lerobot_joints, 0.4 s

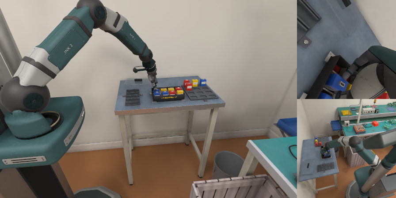R joints -48 47 85 21 -37, 494 471 70, 23 -28 -93, 21 95 -23, 17, tips 15 24 124, 15 69 126, 6 43 73. Torso joints 616. Base. Camera 389 -422 497, 6 87 -49, 100 -8 -3
{"j1.pos": -48.0, "j2.pos": 46.6, "j3.pos": 84.8, "j4.pos": 20.6, "j5.pos": -36.6, "grip.pos": 18, "thumb_x.pos": 14.9, "thumb_y.pos": 24.5, "thumb_z.pos": 124.2, "index_x.pos": 15.3, "index_y.pos": 69.5, "index_z.pos": 125.9, "middle_x.pos": 6.1, "middle_y.pos": 43.2, "middle_z.pos": 72.5, "t1.pos": 615.6, "forward.pos": 0.0, "left.pos": 0.0, "turn_left.pos": 0.0}

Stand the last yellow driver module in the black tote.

{"j1.pos": -48.6, "j2.pos": 46.7, "j3.pos": 83.4, "j4.pos": 18.8, "j5.pos": -35.4, "grip.pos": 24, "thumb_x.pos": 15.1, "thumb_y.pos": 20.5, "thumb_z.pos": 124.2, "index_x.pos": 15.4, "index_y.pos": 73.5, "index_z.pos": 124.9, "middle_x.pos": 5.8, "middle_y.pos": 43.4, "middle_z.pos": 73.3, "t1.pos": 615.6, "forward.pos": -0.1, "left.pos": 0.0, "turn_left.pos": 0.0}
